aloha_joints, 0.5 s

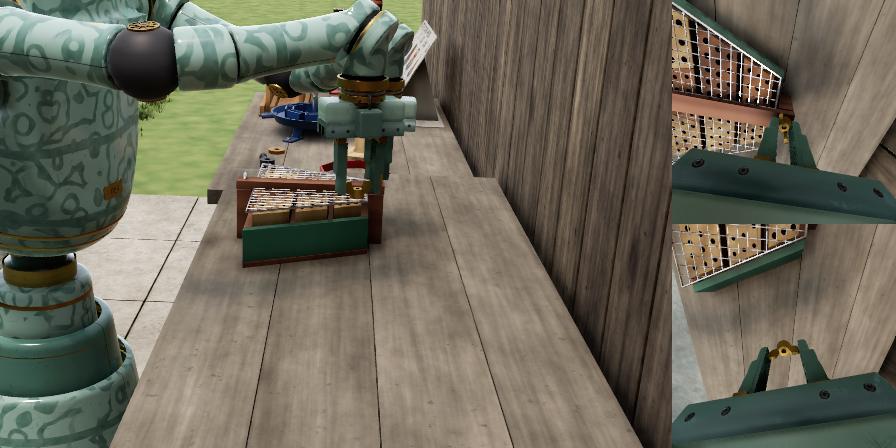R joints 97 16 -81 62 124 -119 -38, 610 -119 157, 0 0 -100, 84 54 0, 39. L joints 76 7 -48 67 109 -146 -154, 589 83 120, 0 -1 -100, 97 23 -1, 16. Torso joints 286. Base. Camera 911 -1284 518, -26 91 -33, 96 28 4
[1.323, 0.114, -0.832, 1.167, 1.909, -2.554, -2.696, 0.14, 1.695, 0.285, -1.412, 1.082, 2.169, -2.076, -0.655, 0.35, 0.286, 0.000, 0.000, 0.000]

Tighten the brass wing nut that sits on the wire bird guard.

[1.318, 0.116, -0.827, 1.177, 1.893, -2.544, -2.663, 0.43, 1.693, 0.284, -1.412, 1.081, 2.167, -2.074, -0.656, 0.26, 0.287, 0.000, 0.000, 0.000]
